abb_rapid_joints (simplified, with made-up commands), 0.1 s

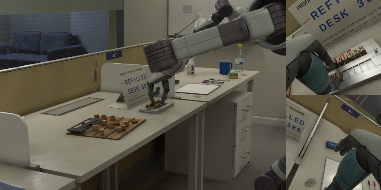R joints 77 55 -34 129 52 -97 51, 648 -248 287, 0 0 -100, 100 0 0, 119, tips 21 -14 152, 30 130 154, 6 130 155. L joints 96 48 -89 119 32 -83 91, 677 148 51, -1 1 -100, -97 -25 1, 13, tips 21 -36 153, 23 -84 155, 9 -55 82. Torso joints 420. Base. Camera -602 2032 555, 58 -79 -20, -81 -59 0
T_ROB_R: MoveAbsJ [77.2,55.3,-34.4,129.1,51.7,-97.3,50.8], v10, fine, tool0;
T_ROB_R: g_MoveTo 119.0;
T_ROB_R: Set_thumb [21.3,-13.6,151.9];
T_ROB_R: Set_index [30.0,129.6,153.6];
T_ROB_R: Set_middle [5.7,130.3,154.5];
T_ROB_L: MoveAbsJ [96.1,48.0,-89.2,119.0,32.2,-83.4,90.8], v10, fine, tool0;
T_ROB_L: g_MoveTo 13.1;
T_ROB_L: Set_thumb [21.3,-35.9,152.6];
T_ROB_L: Set_index [23.2,-84.2,155.2];
T_ROB_L: Set_middle [8.6,-54.5,82.2];
Set_torso [420.1];
Set_base [0.0,0.0,0.0];

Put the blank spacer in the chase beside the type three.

T_ROB_R: MoveAbsJ [77.3,55.3,-34.4,129.2,51.7,-97.4,50.9], v10, fine, tool0;
T_ROB_R: Set_index [30.0,129.5,153.6];
T_ROB_L: MoveAbsJ [98.0,50.2,-88.6,121.0,34.6,-83.9,89.8], v150, fine, tool0;
T_ROB_L: g_MoveTo 12.6;
T_ROB_L: Set_thumb [21.3,-34.9,152.6];
T_ROB_L: Set_index [23.2,-81.2,154.2];
T_ROB_L: Set_middle [8.6,-54.5,87.2];
Set_base [0.0,0.1,0.0];
